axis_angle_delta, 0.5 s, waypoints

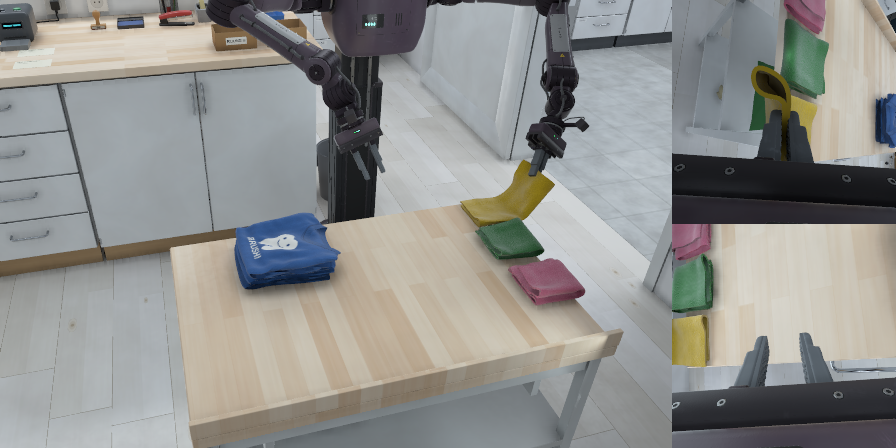R 573 -161 951, 53 30 -80, 1 -94 -34, 31. L 613 273 909, 55 -54 -64, 1 -76 65, 5. Base. Camera 1842 -619 1713, -79 23 -56, 27 96 2

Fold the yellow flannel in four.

right position: -0.5 -2.0 0.0
left position: 0.0 -5.9 0.7; rotation: 1.00 0.01 0.00 28.3; gripper: 0.0
base: 0.0 0.0 0.0
